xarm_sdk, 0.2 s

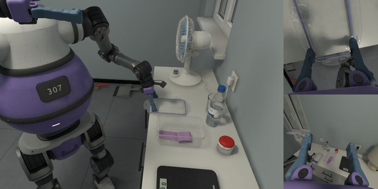R 393 49 1396, 38 92 -7, 87 -38 -31, 100. L 241 454 823, 22 22 -95, 70 -71 0, 100. Camera 855 -135 1483, -63 51 -58, 63 78 0
right.set_servo_cartesian([393.2, 48.8, 1396.3, -102.5, -71.4, -10.2])
right.set_gripper_position(850)
left.set_servo_cartesian([240.8, 453.8, 823.2, -179.9, -18.2, 44.5])
left.set_gripper_position(850)

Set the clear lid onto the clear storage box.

right.set_servo_cartesian([393.3, 49.2, 1396.5, -102.6, -71.4, -10.2])
left.set_servo_cartesian([237.8, 452.6, 819.3, -179.7, -17.7, 44.5])
